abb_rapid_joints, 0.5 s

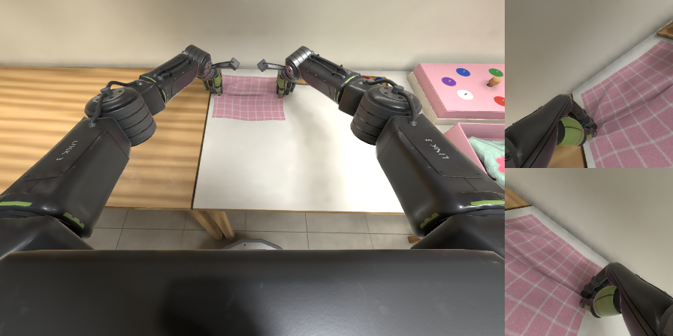R joints 73 8 -88 33 60 -43 39, 712 -109 16, 0 5 -100, 100 -1 0, 0, tips 16 36 126, 22 51 126, 4 48 126, -13 47 122, -28 49 109. L joints 72 7 -83 28 63 -42 30, 720 128 15, 0 -5 -100, -100 1 0, 0, tips 15 -41 125, 21 -49 125, 4 -50 125, -13 -47 122, -28 -49 109. Torso joints 399. Base. Head 0 62. Camera 87 0 569, 47 0 -88, 0 -100 0
T_ROB_R: MoveAbsJ [73.1,7.5,-87.9,33.1,60.4,-42.8,38.7], vmax, fine, tool0;
T_ROB_R: g_MoveTo 0.0;
T_ROB_R: Set_thumb [15.6,35.9,125.6];
T_ROB_R: Set_index [21.8,51.5,125.9];
T_ROB_R: Set_middle [3.9,48.2,125.7];
T_ROB_R: Set_ring [-12.8,46.6,121.9];
T_ROB_R: Set_little [-28.0,48.8,109.5];
T_ROB_L: MoveAbsJ [72.3,6.9,-83.0,27.6,62.5,-41.7,29.5], vmax, fine, tool0;
T_ROB_L: g_MoveTo 0.0;
T_ROB_L: Set_thumb [14.9,-40.9,125.3];
T_ROB_L: Set_index [21.3,-49.1,125.2];
T_ROB_L: Set_middle [4.2,-49.6,125.3];
T_ROB_L: Set_ring [-12.9,-46.8,122.0];
T_ROB_L: Set_little [-27.8,-49.2,109.0];
Set_torso [398.8];
Set_base [0.0,0.0,0.0];
Set_head [-0.1,61.9];

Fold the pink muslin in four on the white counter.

T_ROB_R: MoveAbsJ [72.7,7.3,-87.9,32.5,60.6,-42.7,38.5], vmax, fine, tool0;
T_ROB_R: g_MoveTo 0.5;
T_ROB_R: Set_thumb [16.5,61.2,116.7];
T_ROB_R: Set_index [20.3,41.3,122.0];
T_ROB_R: Set_middle [4.4,44.9,123.3];
T_ROB_R: Set_ring [-12.8,47.0,121.6];
T_ROB_R: Set_little [-28.0,49.2,109.1];
T_ROB_L: MoveAbsJ [71.9,6.4,-82.9,26.5,62.8,-41.2,28.8], vmax, fine, tool0;
T_ROB_L: Set_thumb [16.8,-61.2,117.4];
T_ROB_L: Set_index [20.3,-39.2,121.3];
T_ROB_L: Set_middle [4.2,-45.0,122.6];
T_ROB_L: Set_ring [-12.9,-46.7,122.0];
T_ROB_L: Set_little [-27.6,-49.5,109.0];
Set_base [0.0,0.1,0.0];
